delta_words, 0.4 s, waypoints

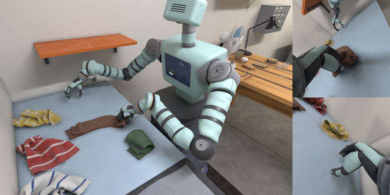R -412 573 897, -11 99 -8, -82 -14 -56, 53, tips 12 7 104, 18 72 105, 3 72 105. L -89 586 707, -22 97 7, 93 23 -28, 5, tips 13 -32 103, 17 -50 104, 3 -50 104. Base. Camera 1414, 2 53 85, 100 -3 0

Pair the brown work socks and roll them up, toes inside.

R right 0 tipaway 0 open 1t500500500i500500500m500500500 L right 11 up 14 near 2 tipnear 3 ccw 3 tipright 12 close 5t501493498i500507498m500503499 B501501499
